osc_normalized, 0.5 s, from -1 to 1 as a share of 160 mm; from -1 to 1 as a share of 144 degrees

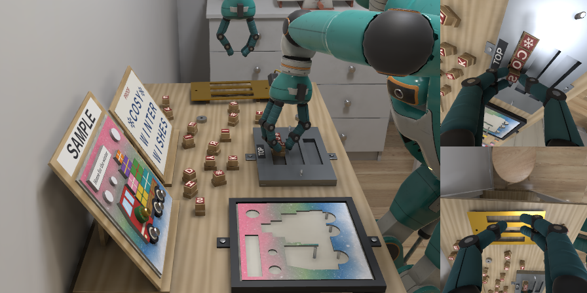R 450 -351 954, 1 0 -100, -100 10 -1, 21, tips 0 -20 146, 12 18 147, -12 19 147. L 453 73 894, 16 14 -98, -97 -18 -19, 15, tips 0 17 146, 12 -16 147, -12 -16 147. Base. Camera 759 965 1408, -17 -86 -49, -98 20 -1

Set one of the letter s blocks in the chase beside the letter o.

[0.000, 0.000, 0.000, 0.000, 0.000, 0.000, 0.66, 0.000, 0.000, 0.000, 0.000, 0.000, 0.000, 0.000, 0.000, 0.000, 0.023, -0.019, -0.026, 0.015, 0.063, 0.000, 0.81, 0.000, 0.000, 0.000, 0.000, 0.000, 0.000, 0.000, 0.000, 0.000, 0.000, 0.000, 0.000]
